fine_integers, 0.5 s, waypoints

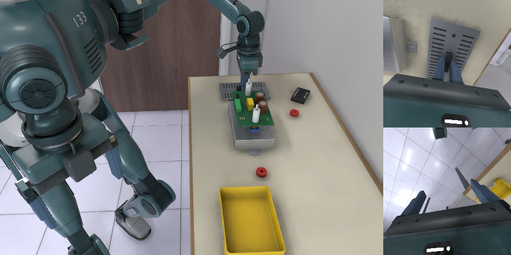R 391 -144 946, 0 0 -100, 0 100 0, 110. L 280 475 781, 1 0 -100, -68 73 -1, 13. Base. Camera 710 -232 1325, -52 54 -66, 74 67 -3
39070,-14406,94589,0,31410,56,11000,27994,47452,78062,-11526,29164,-89,1315,0,0,0

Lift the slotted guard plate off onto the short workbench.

39061,-14422,94592,-1,31410,57,11000,27994,47458,77624,-11509,29157,-97,2816,-5,1,0
